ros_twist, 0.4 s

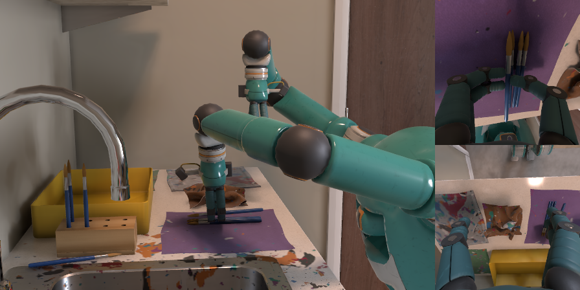R 386 -209 176, -1 0 -100, 0 100 0, 126, tips 0 -75 146, 12 74 147, -12 74 147. L 515 -17 22, -6 -17 -98, -4 -98 17, 5, tips 0 12 129, 12 -10 131, -12 -10 131. Base. Camera 637 1159 412, -11 -98 -18, -99 11 -1

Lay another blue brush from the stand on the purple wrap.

right_twist: {linear: {x: 0.000, y: 0.000, z: 0.000}, angular: {x: 0.00, y: 0.00, z: 0.00}}
right_gripper: {position: 0.126}
right_thumb: {thumb_x: 0.000, thumb_y: 0.000, thumb_z: 0.000}
right_index: {index_x: 0.000, index_y: 0.000, index_z: 0.000}
right_middle: {middle_x: 0.000, middle_y: 0.000, middle_z: 0.000}
left_twist: {linear: {x: 0.000, y: 0.000, z: -0.027}, angular: {x: 0.00, y: 0.02, z: 0.00}}
left_gripper: {position: 0.001}
left_thumb: {thumb_x: 0.000, thumb_y: 0.000, thumb_z: 0.000}
left_index: {index_x: 0.000, index_y: 0.000, index_z: 0.000}
left_middle: {middle_x: 0.000, middle_y: 0.000, middle_z: 0.000}
cmd_vel: {linear: {x: 0.000, y: 0.000}, angular: {z: 0.000}}
